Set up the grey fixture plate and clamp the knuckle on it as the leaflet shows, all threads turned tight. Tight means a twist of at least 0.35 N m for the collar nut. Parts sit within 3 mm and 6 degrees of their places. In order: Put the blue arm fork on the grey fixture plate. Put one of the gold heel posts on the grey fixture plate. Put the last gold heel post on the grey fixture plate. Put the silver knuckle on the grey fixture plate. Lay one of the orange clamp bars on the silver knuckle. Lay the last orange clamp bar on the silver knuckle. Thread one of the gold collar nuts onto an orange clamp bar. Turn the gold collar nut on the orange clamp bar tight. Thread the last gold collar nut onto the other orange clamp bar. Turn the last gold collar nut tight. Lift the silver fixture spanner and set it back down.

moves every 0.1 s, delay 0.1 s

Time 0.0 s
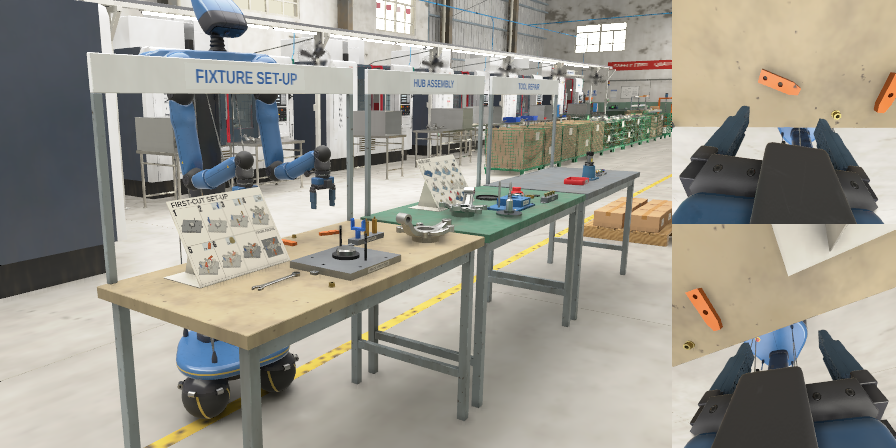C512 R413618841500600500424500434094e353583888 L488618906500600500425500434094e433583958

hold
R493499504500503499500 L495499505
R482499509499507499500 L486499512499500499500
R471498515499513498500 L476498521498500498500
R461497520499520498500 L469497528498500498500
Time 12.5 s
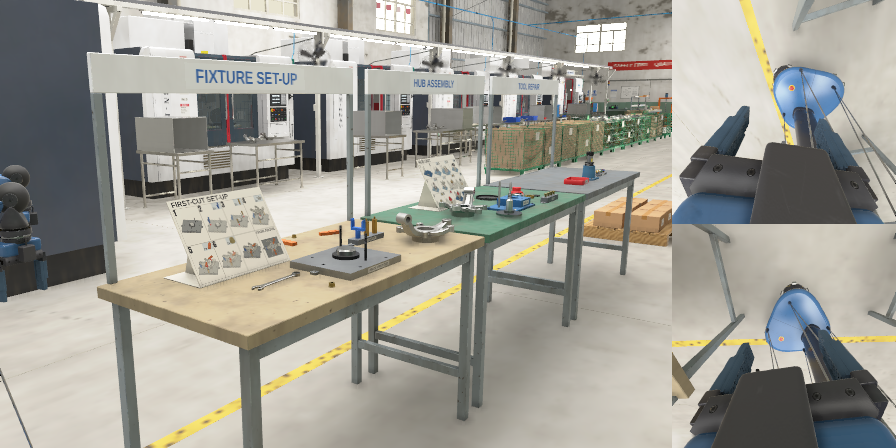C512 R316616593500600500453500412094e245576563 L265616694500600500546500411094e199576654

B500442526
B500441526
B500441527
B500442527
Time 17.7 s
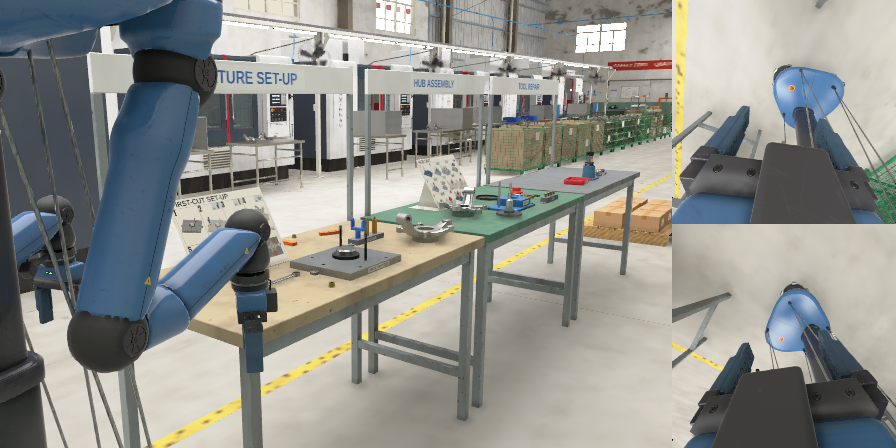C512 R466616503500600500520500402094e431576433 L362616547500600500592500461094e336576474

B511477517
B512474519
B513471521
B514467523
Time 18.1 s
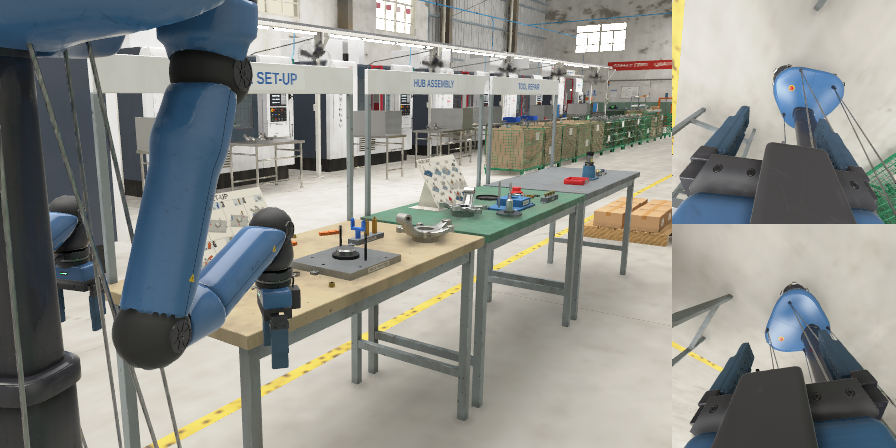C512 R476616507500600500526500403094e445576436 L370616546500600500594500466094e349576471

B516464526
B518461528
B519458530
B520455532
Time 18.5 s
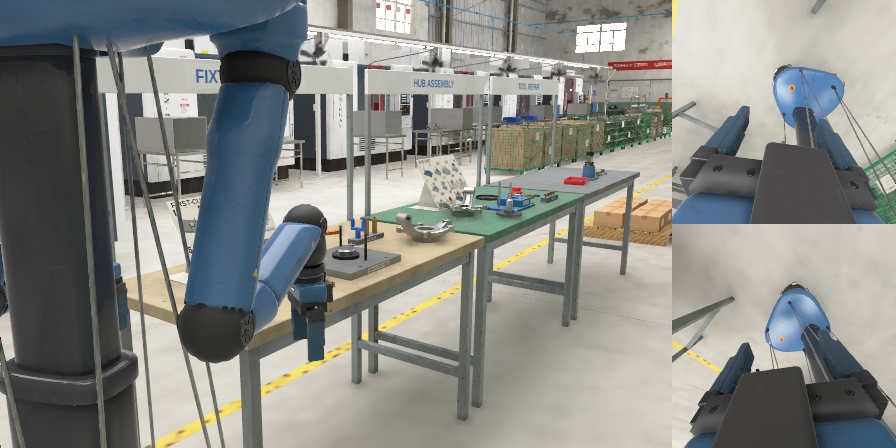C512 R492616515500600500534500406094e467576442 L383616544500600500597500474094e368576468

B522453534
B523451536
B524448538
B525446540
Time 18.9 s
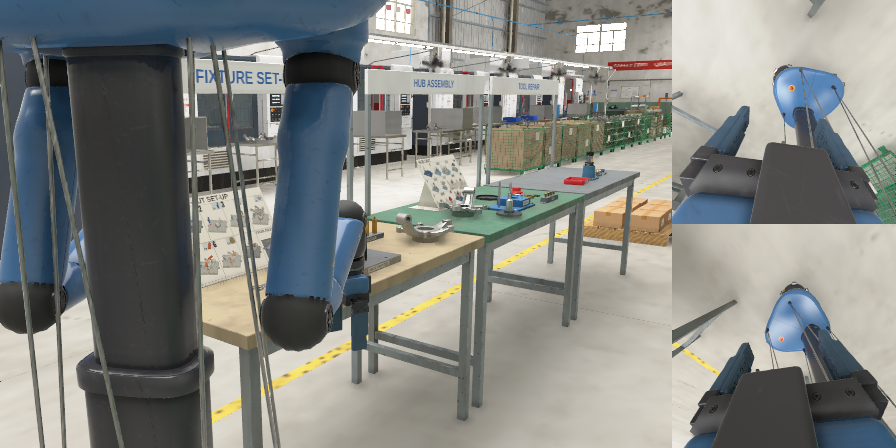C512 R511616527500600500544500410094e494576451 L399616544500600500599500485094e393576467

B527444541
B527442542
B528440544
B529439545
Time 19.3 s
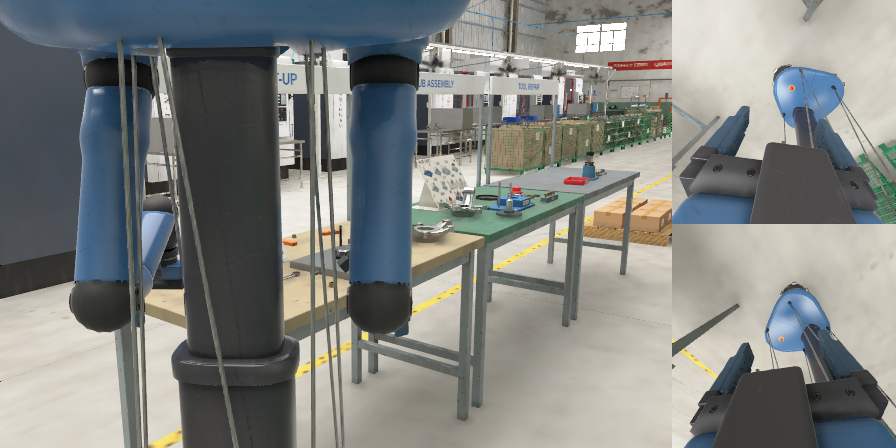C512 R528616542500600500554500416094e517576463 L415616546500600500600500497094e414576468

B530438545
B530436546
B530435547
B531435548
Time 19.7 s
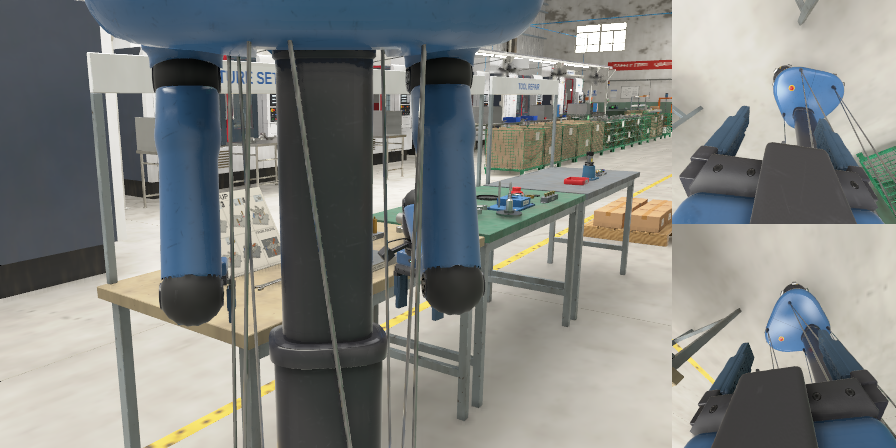C512 R548616563500600500566500425094e548576483 L436616551500600500599500511094e445576473

B532434548
B532433549
B532434549
B532434549
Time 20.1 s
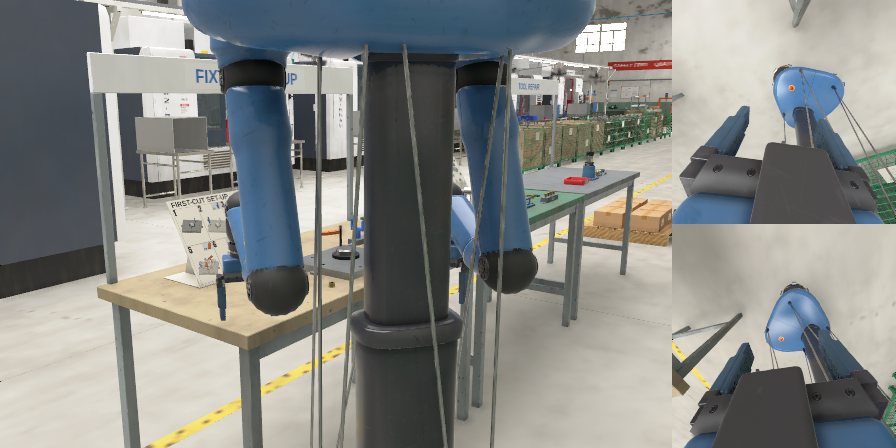C512 R567616591500600500578500437094e584576516 L459616560500600500596500528094e485576487

B531434548
B531434548
B531435548
B531435547
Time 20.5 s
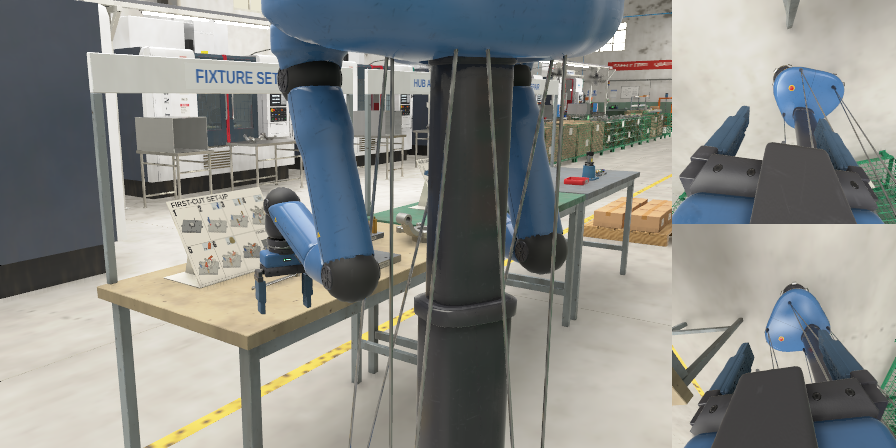C512 R580616619500600500586500450094e607576546 L477616571500600500591500542094e514576503

B530436546
B529438545
B529439545
B529440544
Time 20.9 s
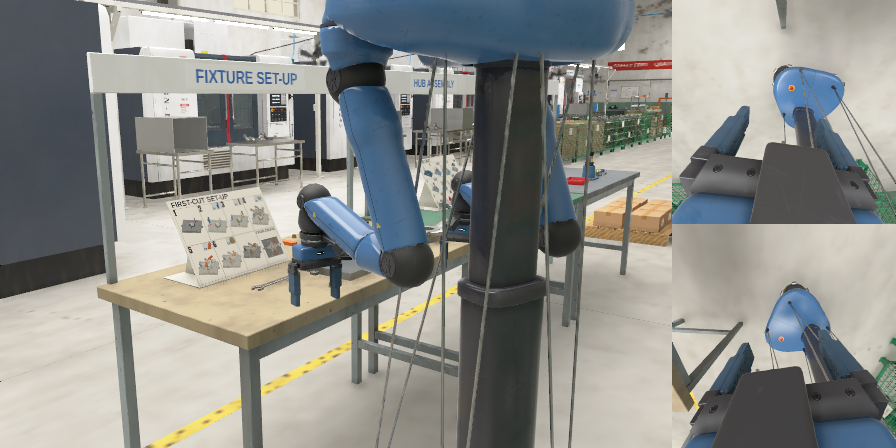C512 R588616646500600500593500462094e626576578 L493616585500600500584500555094e539576523

B527442542
B526444541
B525446539
B524448538
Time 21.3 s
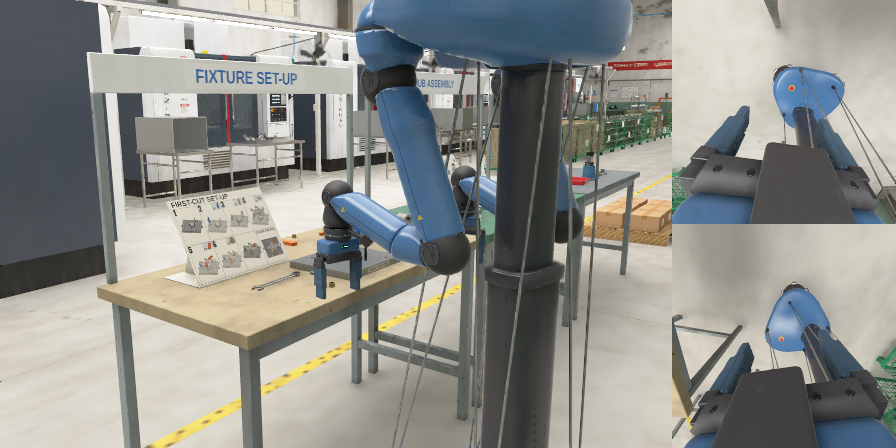C512 R592616672500600500597500475094e638576609 L505616599500600500576500565094e559576543

B523450536
B522453534
B521455533
B519458531
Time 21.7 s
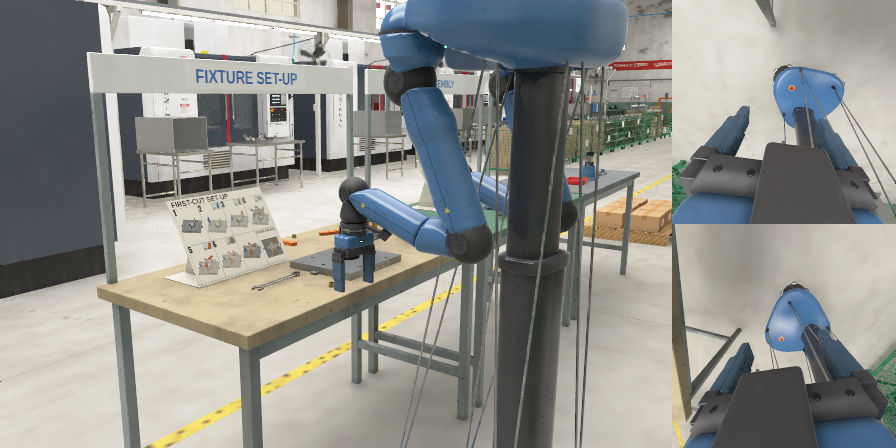C512 R592616694500600500599500485094e645576637 L514616612500600500569500573094e574576562

B517461528
B516464526
B515467523
B513471521
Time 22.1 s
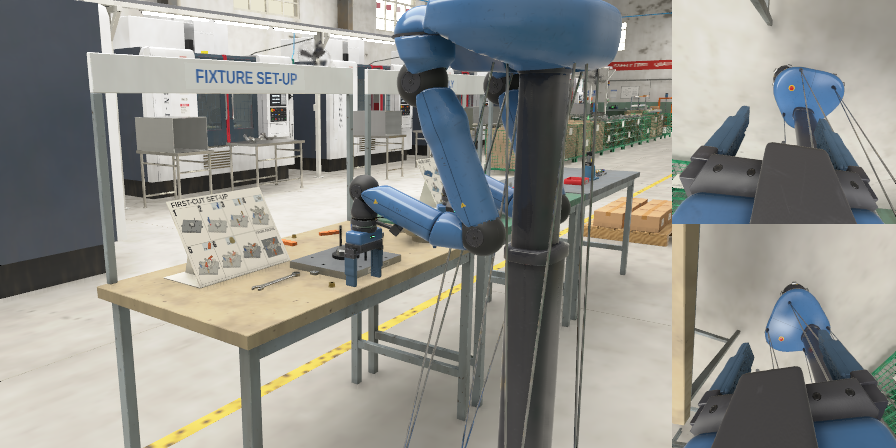C512 R591616710500600500600500493094e648576657 L520616622500600500562500578094e584576577

B511474519
B510477517
B509480514
B507484511
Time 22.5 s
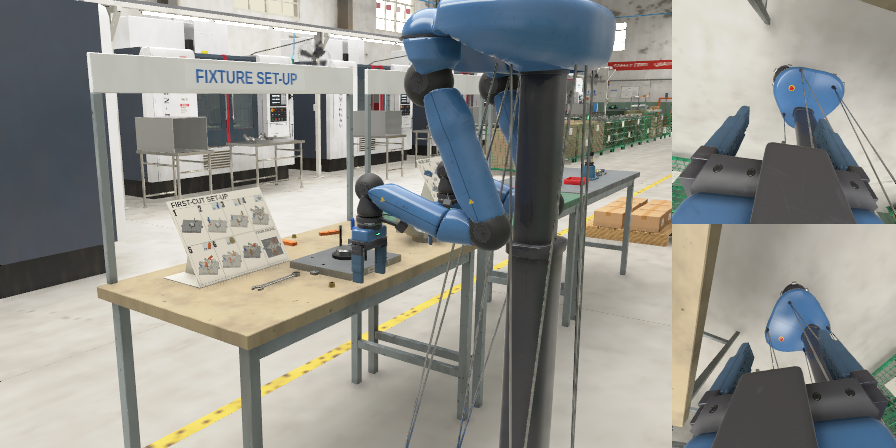C512 R590616721500600500600500499094e650576671 L524616629500600500558500581094e590576588

B505488509
B504491507
B502495504
hold
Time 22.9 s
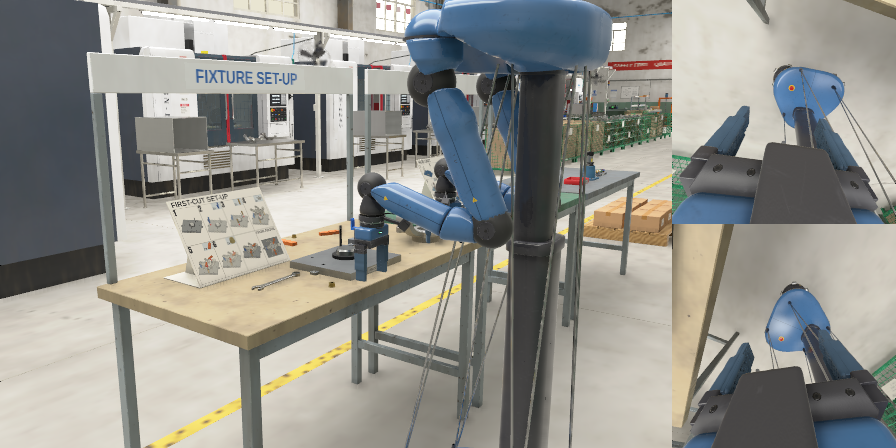C512 R589616725500600500600500501094e650576676 L525616632500600500556500583094e592576592

hold
hold
hold
hold
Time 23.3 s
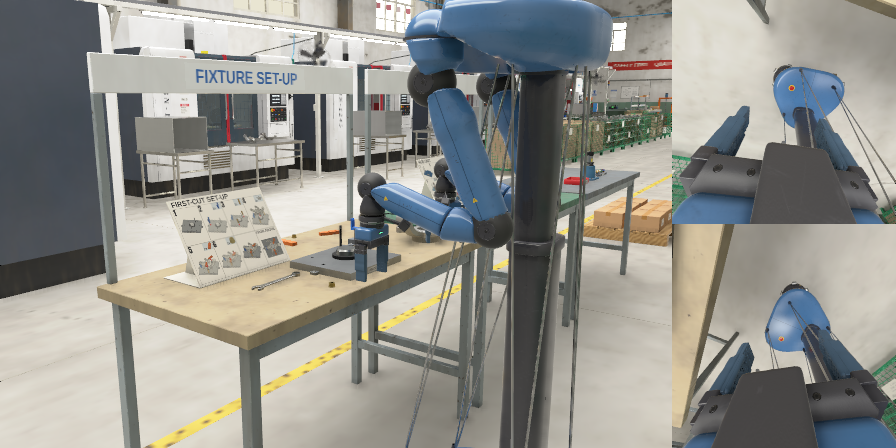C512 R589616724500600500600500501094e650576676 L525616631500600500556500583094e592576592

hold
B501497504
B502489513
B503479525
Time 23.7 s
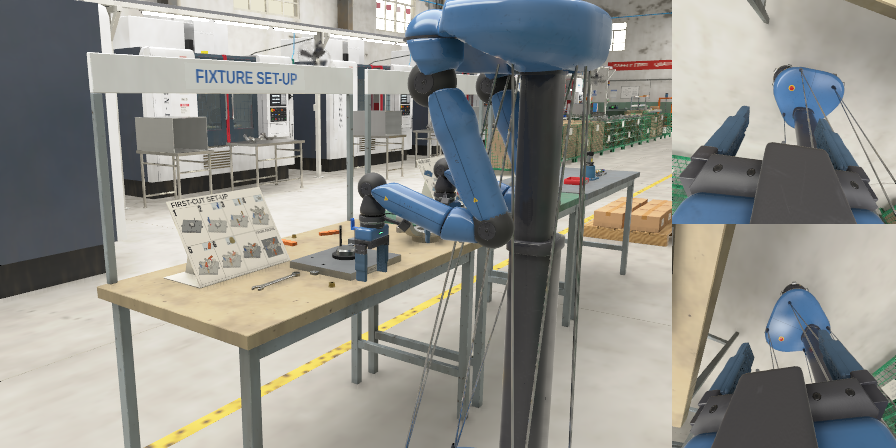C512 R588616725500600500600500503094e650576679 L526616631500600500555500584094e594576593

B505469536
B507461545
B509455553
B511450560
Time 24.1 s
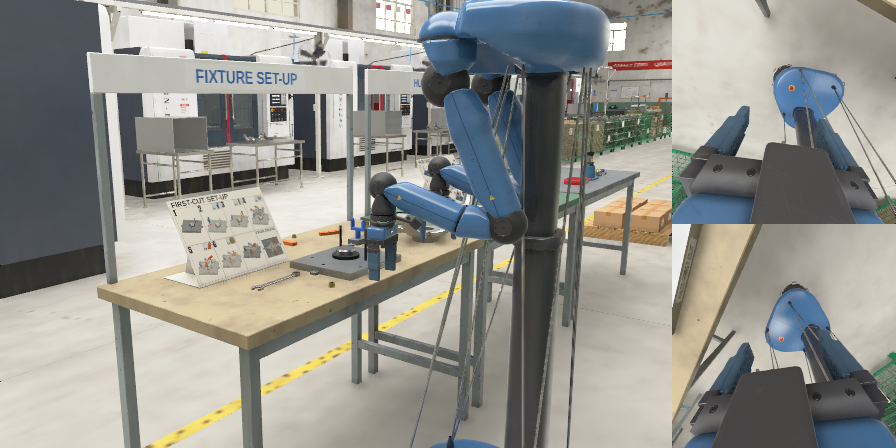C512 R584616738500600500599500516094e652576700 L535616636500600500543500590094e607576608

B512447564
B512446566
B511446565
B511448562
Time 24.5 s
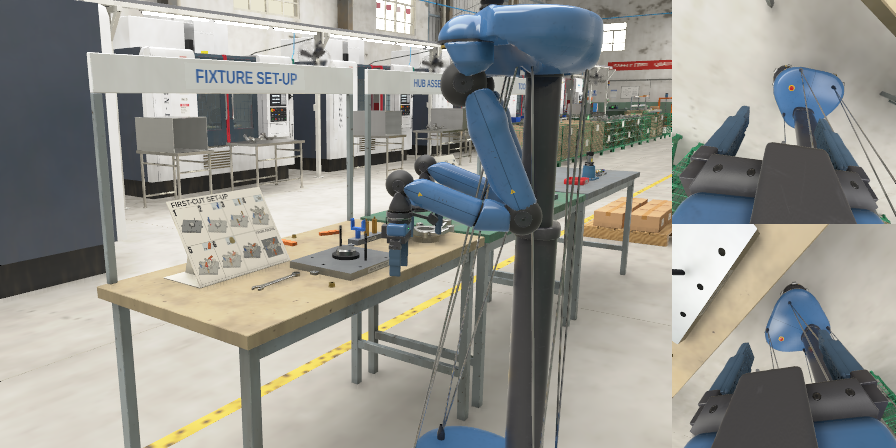C512 R574616755500600500593500536094e648576732 L546616646500600500524500597094e623576632

B510453557
B508458550
B506465542
B505474532
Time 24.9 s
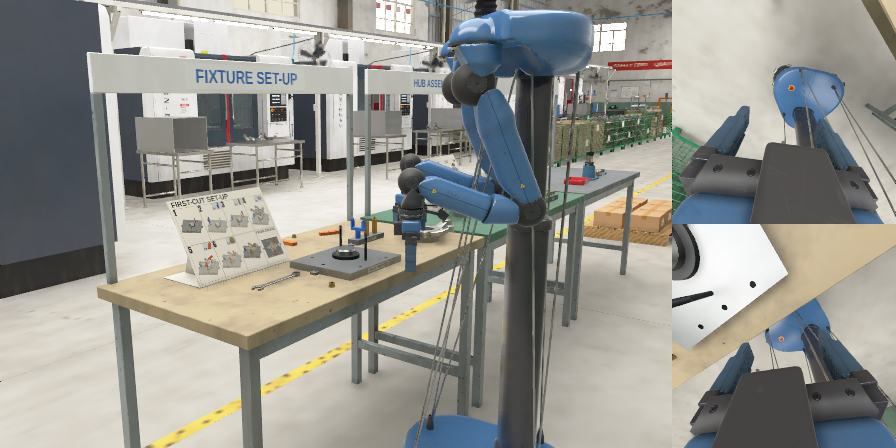C512 R564616768500600500587500550094e641576755 L554616655500600500509500600094e632576653

B503484521
B501493509
hold
hold
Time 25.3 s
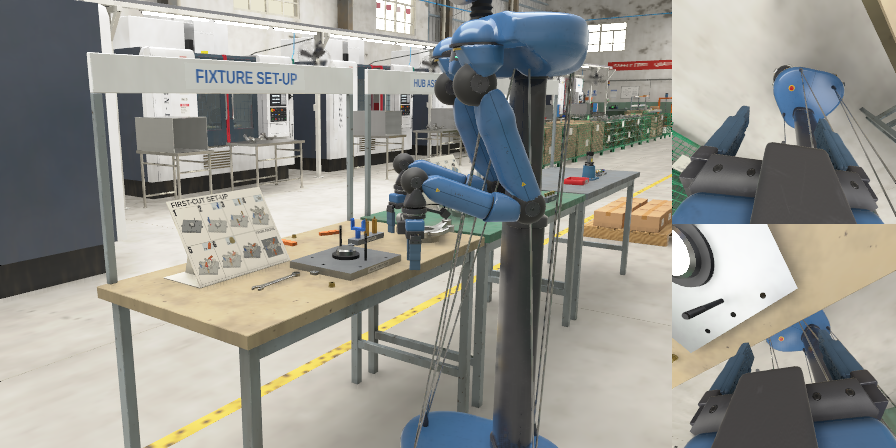C512 R561616770500600500585500553094e638576761 L556616657500600500505500600094e633576658

hold
hold
hold
hold
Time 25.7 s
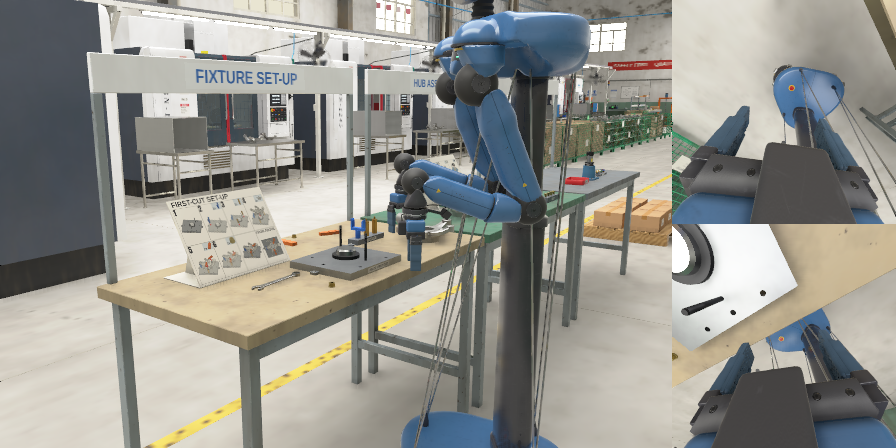C512 R561616769500600500585500553094e639576760 L556616656500600500505500600094e633576658

hold
hold
R490499508500499500460
R479499519500498500460
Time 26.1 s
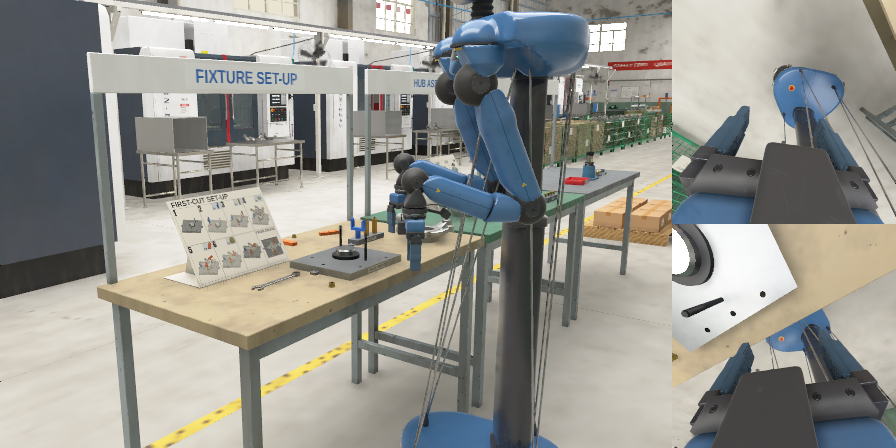C512 R560616771500600500584500554094e636577759 L556616656500600500505500600094e633576658

R471499528500498501460
R465499535501497502500
R465499539502496503466
R467498541503495503500
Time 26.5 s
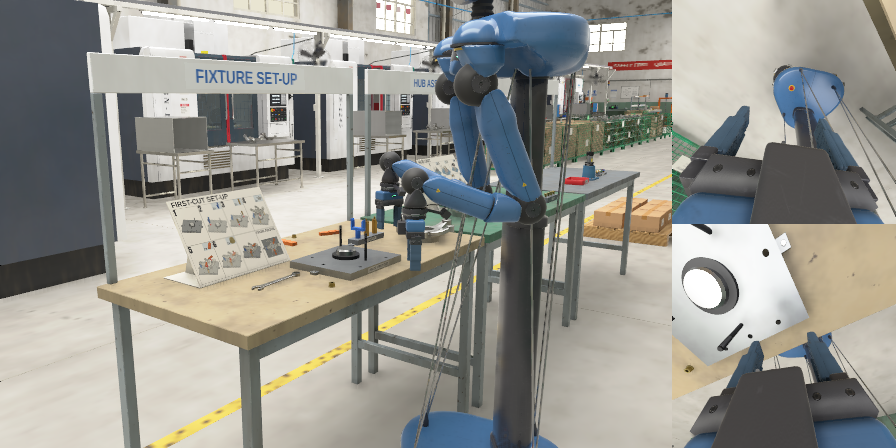C512 R547615783498600500582502557057e623581757 L556616656500600500505500600094e633576658

R471498543503494503500
R474498544502494502500
R477498546502494501500
R479499548502494500500
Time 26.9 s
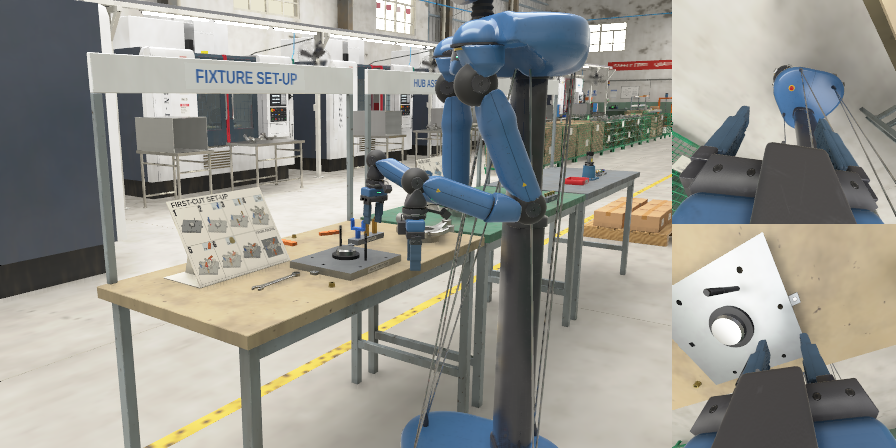C512 R533615805494600503576503565045e600584764 L556616656500600500505500600094e633576658

R483499549501494499500
R487499549501494498500
R490500549500495497500
R492500550499495497500
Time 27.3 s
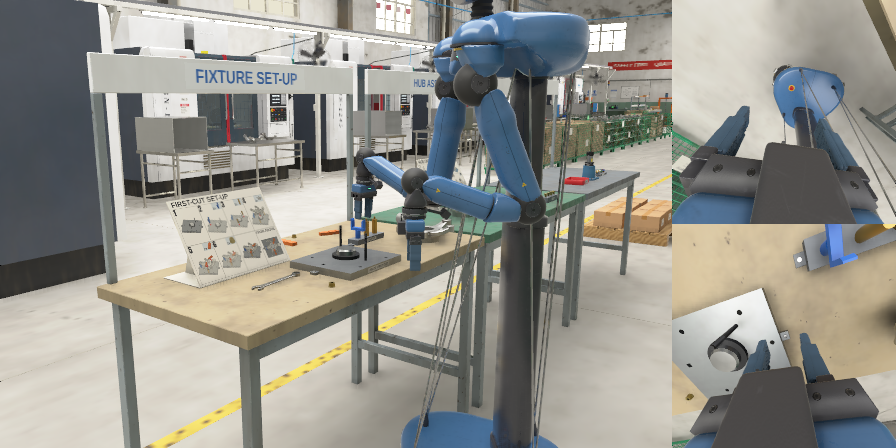C512 R527615827497600502570501571045e586583777 L556616656500600500505500600094e633576658

R494500550499494497500
R496501550499495498500
R498503549499496499500
R500504546500496500500
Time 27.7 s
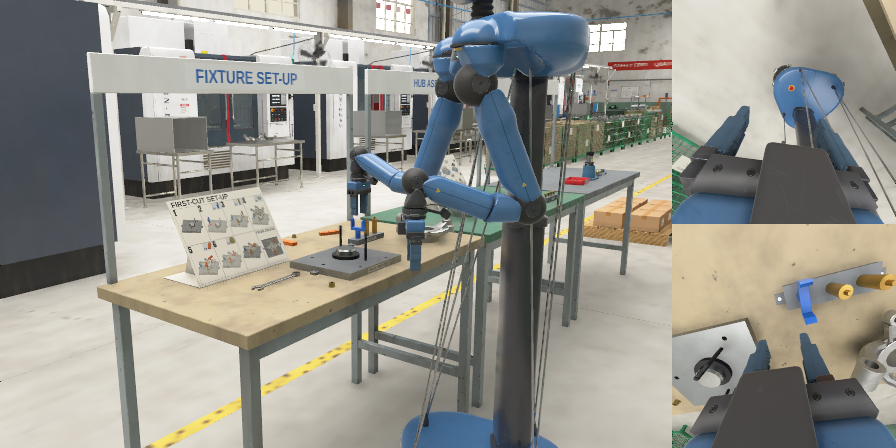C512 R525615850500600499564501577045e576577792 L556616656500600500505500600094e633576658

R501506535501497500500
R501507523
R501504511
R500501502
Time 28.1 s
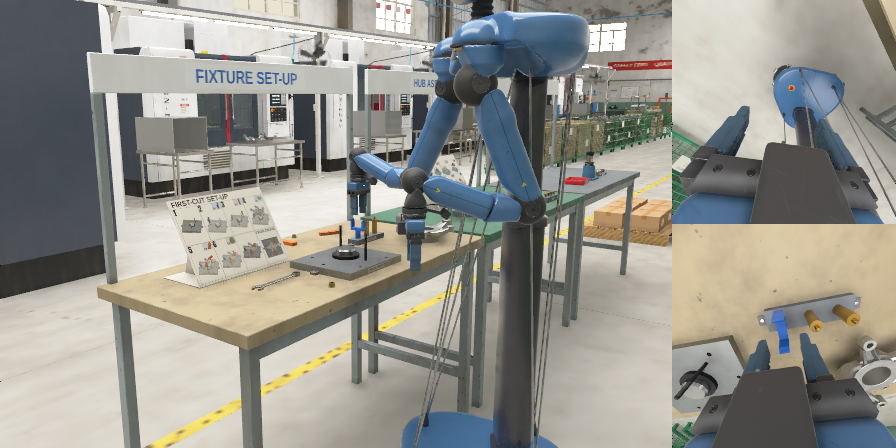C512 R526618861500600499562500578045e574574799 L556616657500600500505500600094e633576658

hold
hold
R498510497500499500500
R497520495
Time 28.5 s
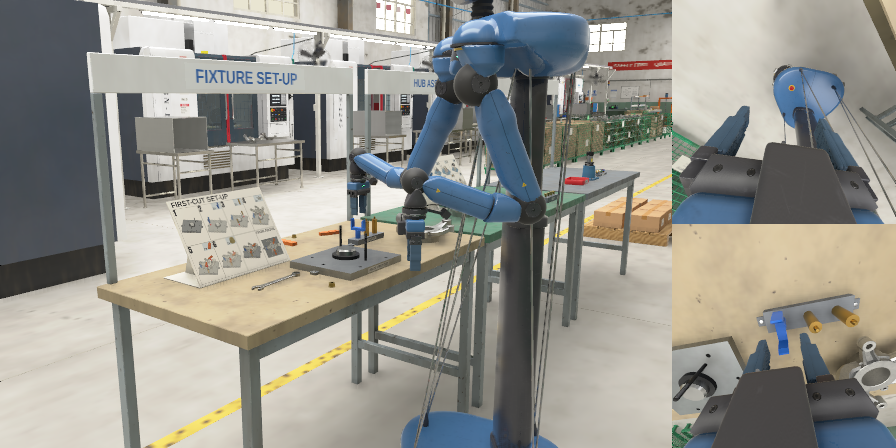C512 R525620860500600500562500579045e574574798 L556616656500600500505500600094e633576658

R498526496
R499527499
R500524500
R500518500
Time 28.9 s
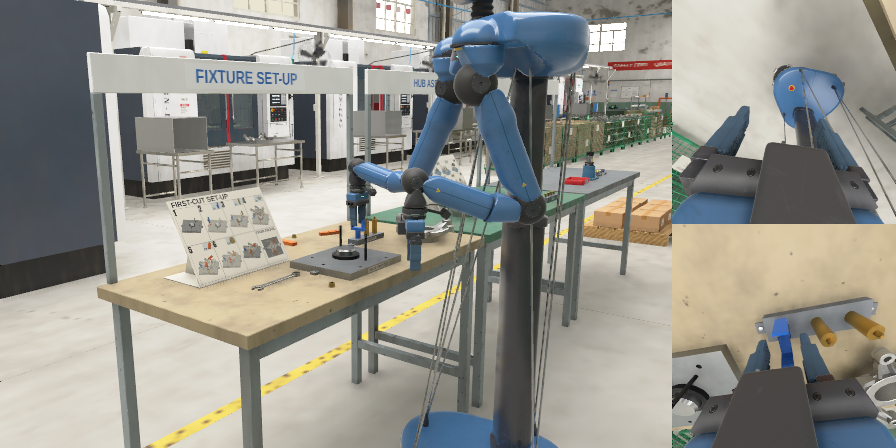C512 R525631860500600500562500579045e574575797 L556616656500600500505500600094e633576658

R500509500
R500502500
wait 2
R500500500500500500460
R500500500500500500460
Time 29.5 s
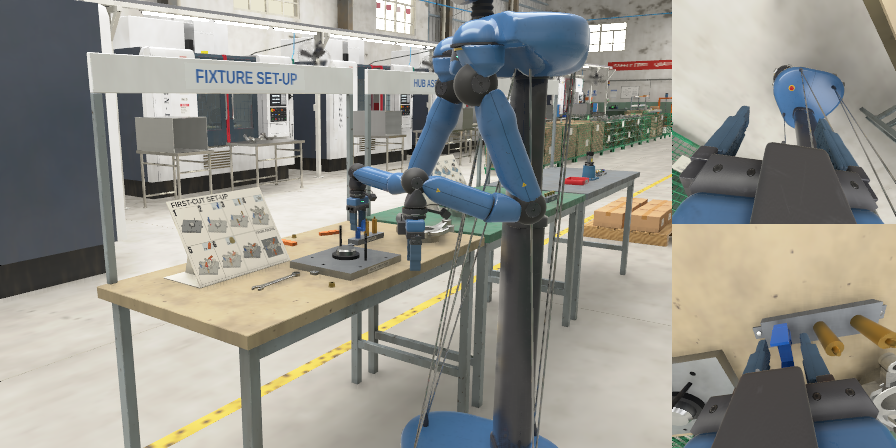C512 R525634860500600500562500579045e574575797 L556616656500600500505500600094e633576658

R500499500500500500460
hold
R500500500500500500471
hold
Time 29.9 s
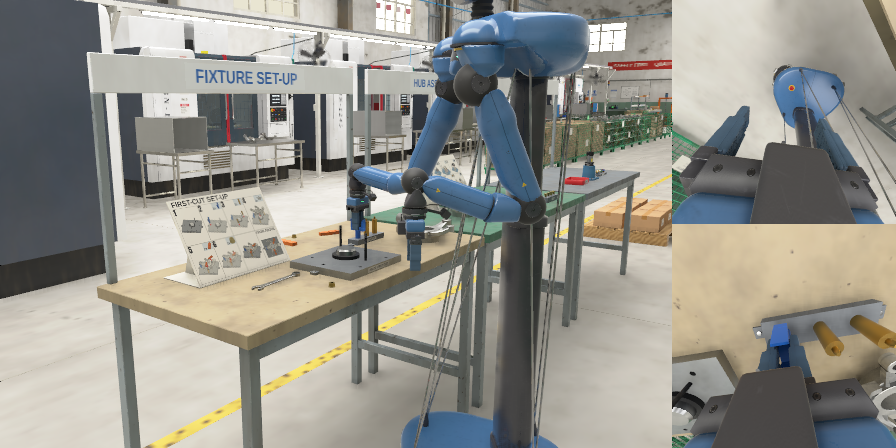C512 R525633860500600500562500579018e574575797 L556616656500600500505500600094e633576658

hold
hold
R500494500
R500482500
R494477496
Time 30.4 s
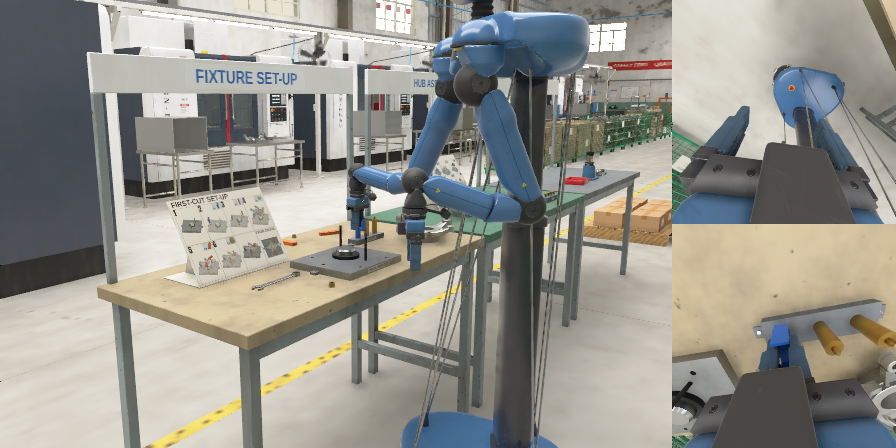C512 R525631860500600500562500579017e574575797 L556616657500600500505500600094e633576658

R485479490
R474485482
R464491472
R460494465
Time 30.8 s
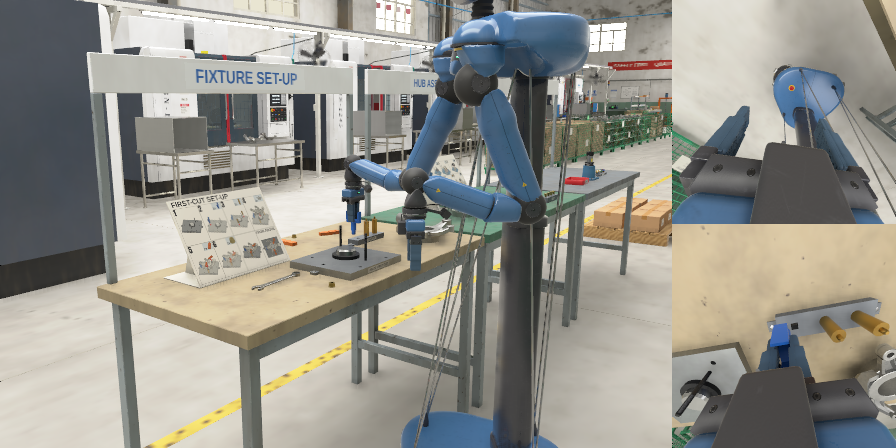C512 R516624854500600500562500579017e569574795 L556616657500600500505500600094e633576658

R460496462
R464497459
R468497456
R471498454
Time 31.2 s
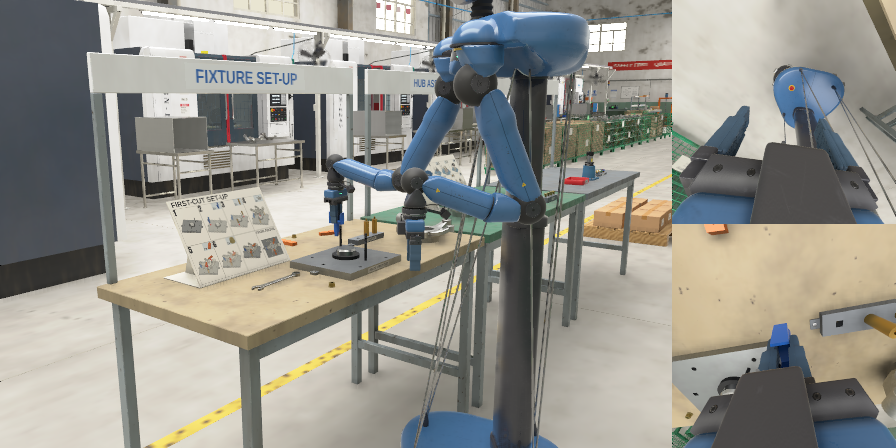C512 R501622838501600500562499579017e564573791 L555616657500600500505500600094e633576658

R474498452
R478499449
R482499448
R486500448
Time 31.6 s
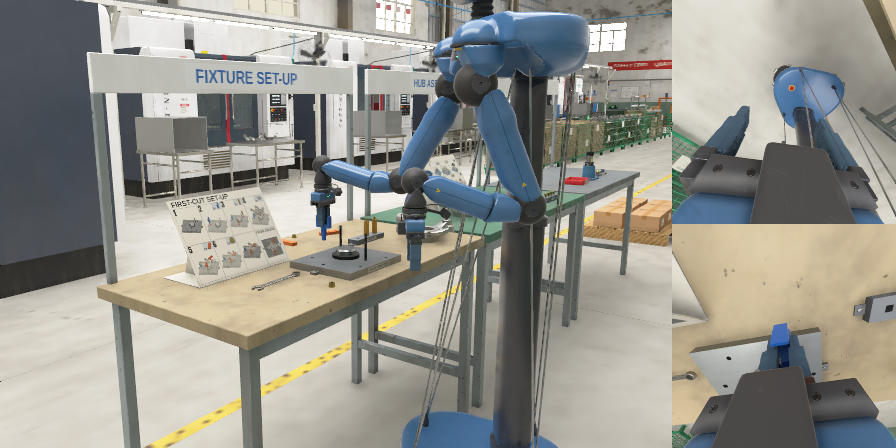C512 R488622814500600500562499579017e560574781 L556616656500600500505500600094e633576658

R490500446
R494500446
R498501446
R502502445
